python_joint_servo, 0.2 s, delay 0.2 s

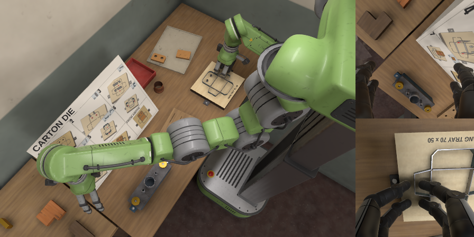R joints -18 -36 42 110 117 153 44, 318 -117 36, 1 2 -100, 1 100 2, 12, tips 18 -14 146, 18 14 146, -18 14 146, -18 -14 147. L joints 50 10 77 22 125 142 -150, 401 580 164, 0 0 -100, 71 -71 0, 126, tips 18 74 147, 18 -74 147, -18 -74 147, -18 74 147. Torso joints 799. Base. Camera 95 561 979, 25 -35 -90, -82 -57 0
right.servo_j([-0.307, -0.633, 0.742, 1.916, 2.035, 2.672, 0.770])
right.gripper.move(0.012)
right.move_thumb(0.018, -0.014, 0.146)
right.move_index(0.018, 0.014, 0.146)
right.move_middle(-0.018, 0.014, 0.146)
right.move_ring(-0.018, -0.014, 0.147)
left.servo_j([0.872, 0.177, 1.347, 0.391, 2.175, 2.474, -2.623])
left.gripper.move(0.126)
left.move_thumb(0.018, 0.074, 0.147)
left.move_index(0.018, -0.074, 0.147)
left.move_middle(-0.018, -0.074, 0.147)
left.move_ring(-0.018, 0.074, 0.147)
torso.move(0.799)
base.move(0.000, 0.000, 0.000)

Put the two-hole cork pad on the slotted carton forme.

right.servo_j([-0.308, -0.661, 0.895, 1.825, 1.943, 2.776, 0.679])
right.gripper.move(0.046)
right.move_thumb(0.018, -0.032, 0.146)
right.move_index(0.018, 0.032, 0.146)
right.move_middle(-0.018, 0.032, 0.146)
right.move_ring(-0.018, -0.032, 0.146)
left.servo_j([0.872, 0.179, 1.345, 0.391, 2.175, 2.474, -2.622])
